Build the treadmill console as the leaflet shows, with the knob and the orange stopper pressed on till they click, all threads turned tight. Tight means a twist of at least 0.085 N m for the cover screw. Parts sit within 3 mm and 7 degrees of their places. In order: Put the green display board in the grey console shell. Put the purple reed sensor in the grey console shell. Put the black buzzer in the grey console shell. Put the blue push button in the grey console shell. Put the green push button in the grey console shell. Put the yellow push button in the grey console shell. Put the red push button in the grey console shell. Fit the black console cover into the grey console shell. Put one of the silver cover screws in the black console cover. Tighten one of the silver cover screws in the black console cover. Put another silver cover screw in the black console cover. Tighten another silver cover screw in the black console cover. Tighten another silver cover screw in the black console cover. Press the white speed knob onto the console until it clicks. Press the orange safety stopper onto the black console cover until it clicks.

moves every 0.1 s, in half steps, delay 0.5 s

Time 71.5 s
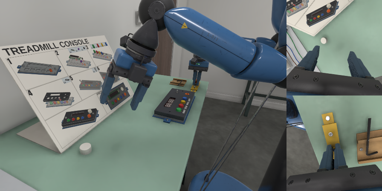C525 R571580461500600499409500541009e644520428 L481551343460592501581535546074e580523339

L500506500
L501500502500500500500
hold
R500496500
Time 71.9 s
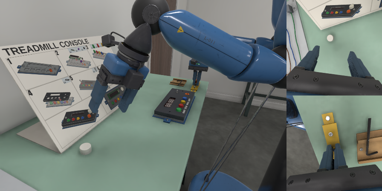C525 R571580461500600499409500541009e644520428 L478554339458591500571532563074e579523339

R500476500
R499454496
R487436478
R474428457
R464442435
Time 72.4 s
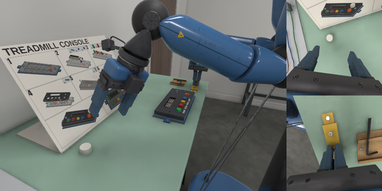C525 R571579462500600499409500541009e644520428 L478554340458591500570533564074e579523339

R454462418
R446478411
R445490409
R446496406
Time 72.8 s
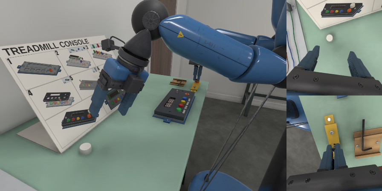C525 R568566457500600500409500541009e643520431 L478554340458591500570533564074e579523339

R446500406
R446500406
R446500406
R446500406
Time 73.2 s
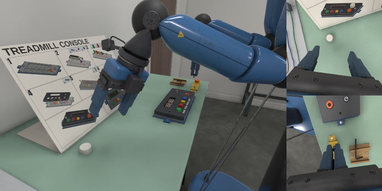C525 R559561441500600500409500541009e635522438 L478554340458591500570533563074e579523339

R446500406
R446500406
R446502406
R447504408
